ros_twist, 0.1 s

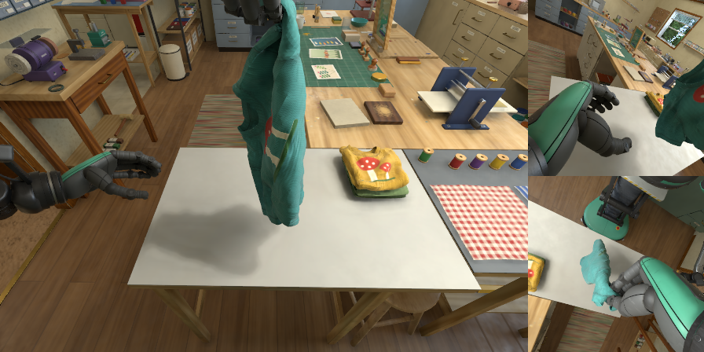R 426 -9 1381, 66 -15 -73, -71 19 -68, 0, tips 15 40 125, 21 53 126, 5 49 127, -13 47 122, -28 48 109. L 420 233 1091, -2 -92 -40, -100 3 -2, 59, tips 15 -10 124, 21 -84 126, 4 -84 125, -13 -85 121, -28 -87 109. Base. Head 0 46. Camera 87 0 1453, 69 0 -73, 0 -100 0

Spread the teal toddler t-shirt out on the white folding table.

right_twist: {linear: {x: -0.007, y: -0.012, z: 0.004}, angular: {x: -0.04, y: -0.17, z: 0.12}}
right_gripper: {position: 0.000}
right_thumb: {thumb_x: 0.000, thumb_y: 0.000, thumb_z: 0.000}
right_index: {index_x: 0.000, index_y: 0.000, index_z: 0.000}
right_middle: {middle_x: 0.000, middle_y: 0.000, middle_z: 0.000}
right_ring: {ring_x: 0.000, ring_y: 0.000, ring_z: 0.000}
right_little: {little_x: 0.000, little_y: 0.000, little_z: 0.000}
left_twist: {linear: {x: -0.006, y: -0.013, z: -0.016}, angular: {x: -0.15, y: 0.03, z: 0.06}}
left_gripper: {position: 0.059}
left_thumb: {thumb_x: 0.000, thumb_y: 0.000, thumb_z: 0.000}
left_index: {index_x: 0.000, index_y: 0.000, index_z: 0.000}
left_middle: {middle_x: 0.000, middle_y: 0.000, middle_z: 0.000}
left_ring: {ring_x: 0.000, ring_y: 0.000, ring_z: 0.000}
left_little: {little_x: 0.000, little_y: 0.000, little_z: 0.000}
cmd_vel: {linear: {x: 0.000, y: 0.000}, angular: {z: 0.00}}
head: {pan: 0.00, tilt: 0.00}
